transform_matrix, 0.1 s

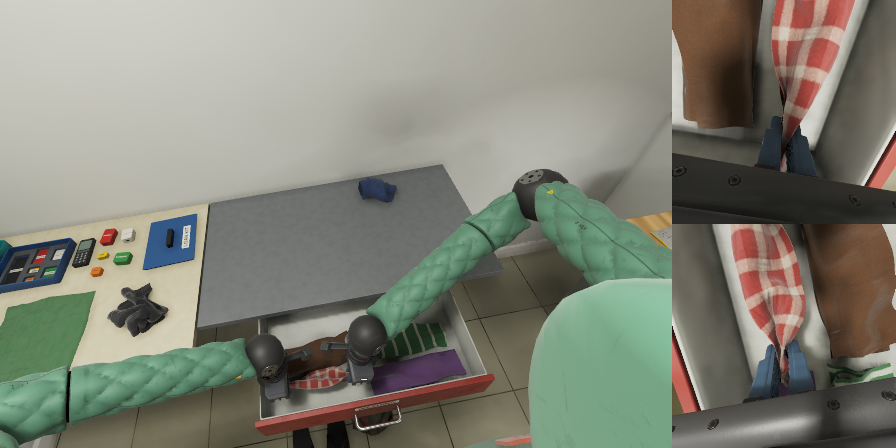R 435 95 694, -4 24 -97, 99 -10 -7, 11. L 456 266 692, -7 -5 -100, -99 12 7, 7. Base. Camera 145 148 1645, 64 -13 -75, -28 -96 -7
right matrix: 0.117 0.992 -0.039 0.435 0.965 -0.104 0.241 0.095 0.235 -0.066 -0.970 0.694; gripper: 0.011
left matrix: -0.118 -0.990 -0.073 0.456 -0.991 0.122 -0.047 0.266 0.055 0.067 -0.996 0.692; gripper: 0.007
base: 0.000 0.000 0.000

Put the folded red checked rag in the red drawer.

right matrix: 0.116 0.993 -0.038 0.435 0.965 -0.104 0.240 0.095 0.235 -0.064 -0.970 0.680; gripper: 0.009
left matrix: -0.119 -0.990 -0.072 0.456 -0.991 0.122 -0.046 0.267 0.055 0.066 -0.996 0.678; gripper: 0.006
